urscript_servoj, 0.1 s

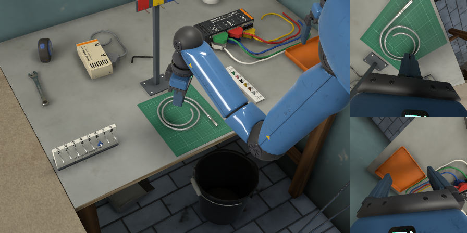R joints -21 45 59 0 -104 21, 638 4 136, 0 0 -100, 0 100 0, 94. L joints 36 12 106 -2 -113 32, 417 474 92, 4 8 -100, -94 35 -1, 4. Torso joints 725. Base. Camera -493 563 1013, 68 -6 -73, -6 -100 2
servoj([-0.3732, 0.7839, 1.0297, 0.0027, -1.8138, 0.3740]) # right
rq_move(0) # right
servoj([0.6339, 0.2010, 1.8491, -0.0421, -1.9726, 0.5628]) # left
rq_move(244) # left
set_torso([0.725])
set_base([0.000, 0.000, 0.0000])

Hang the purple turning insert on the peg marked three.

servoj([0.7529, 0.1739, 1.8855, -0.0609, -1.9664, 0.5759]) # left
rq_move(255) # left
set_base([0.000, 0.000, -0.0002])
